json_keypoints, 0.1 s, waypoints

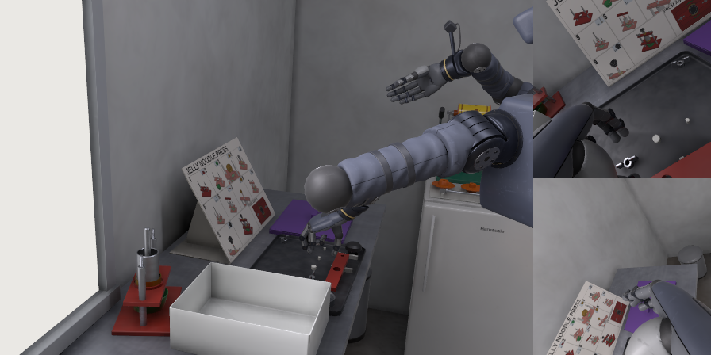R 458 109 503, 38 84 -38, 81 -50 -30, 96, tips 15 -12 123, 21 106 124, 4 106 125, -13 107 122, -28 104 102. L 399 351 86, 6 -6 -100, -72 -69 0, 48, tips 15 -16 125, 24 -78 125, 7 -78 125, -10 -40 66, -21 -39 60. Base. Camera -732 1150 711, 84 -46 -30, -47 -88 4
{"right": {"points": [412.8, 8.1, 549.6, 411.1, 138.3, 520.9, 505.2, 80.1, 486.0], "thumb": [14.9, -12.1, 123.1], "index": [21.1, 105.7, 124.2], "middle": [3.9, 106.3, 125.3], "ring": [-12.6, 106.7, 121.6], "little": [-28.2, 104.4, 102.2]}, "left": {"points": [391.1, 358.4, 205.6, 374.2, 327.5, 86.0, 423.1, 374.4, 86.1], "thumb": [15.0, -15.5, 124.6], "index": [23.6, -78.1, 125.2], "middle": [6.5, -78.3, 125.2], "ring": [-9.6, -39.9, 65.8], "little": [-21.1, -38.7, 59.8]}, "base": [0.0, 0.0, 0.000]}

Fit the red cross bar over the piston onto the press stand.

{"right": {"points": [412.6, 7.1, 550.3, 410.9, 137.3, 521.7, 505.0, 79.1, 486.8], "thumb": [14.9, -12.0, 123.1]}, "left": {"points": [385.4, 335.5, 191.1, 369.3, 305.7, 71.1, 418.0, 352.5, 72.0], "thumb": [15.0, -15.6, 124.6], "index": [23.6, -78.2, 125.2], "middle": [6.5, -78.3, 125.1], "ring": [-9.7, -40.8, 65.7], "little": [-20.8, -38.7, 59.9]}, "base": [0.0, 0.0, -0.001]}
